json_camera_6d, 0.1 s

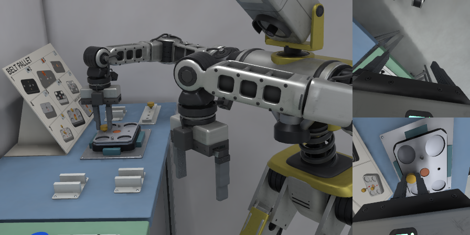R -218 24 1418, 5 95 32, 99 -1 -13, 24. L 45 119 871, 5 95 32, 59 23 -78, 110. Base. Camera 1373, -5 -95 -32
{"right": {"position": [-0.218, 0.024, 1.418], "rotation": [0.116, -0.322, 0.940, 0.992, -0.011, -0.127], "gripper": 0.024}, "left": {"position": [0.045, 0.119, 0.871], "rotation": [0.807, -0.229, 0.544, 0.588, 0.226, -0.777], "gripper": 0.110}, "base": [0.000, 0.000, 0.000]}

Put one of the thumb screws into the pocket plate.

{"right": {"position": [-0.218, 0.027, 1.419], "rotation": [-0.289, -0.289, 0.913, 0.956, -0.138, 0.259], "gripper": 0.034}, "left": {"position": [0.045, 0.119, 0.871], "rotation": [0.807, -0.228, 0.544, 0.588, 0.226, -0.777], "gripper": 0.110}, "base": [0.000, 0.000, 0.000]}
